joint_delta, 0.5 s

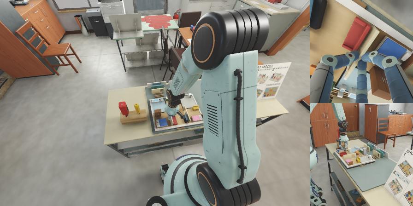R joints -5 32 128 -6 16 -79, 367 30 87, 0 -2 -100, 0 100 -2, 2, tips 0 -13 146, 7 5 145, -4 4 146. Torso joints 314. Base. Camera 39 198 774, 55 -9 -83, -17 -99 0

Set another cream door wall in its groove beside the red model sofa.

R500505494507506494525t500490500i511505501m486506500
